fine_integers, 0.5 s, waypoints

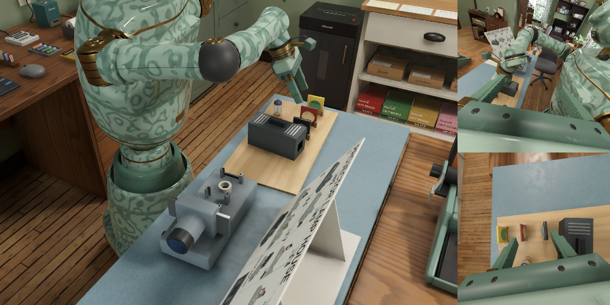R 532 51 141, 45 4 -89, 8 -100 -1, 66. L 368 193 356, -1 -95 -30, -100 0 3, 110. Base. Camera 756 -981 737, -32 72 -62, 92 39 -1
53220,5128,14079,-30258,-1099,-7253,6632,36762,19296,35644,14460,-14077,10222,11000,0,0,0

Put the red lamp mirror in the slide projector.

53248,5183,14068,-30275,-1100,-7250,6632,36702,19369,35580,14456,-14072,10228,11000,-1429,8489,-952
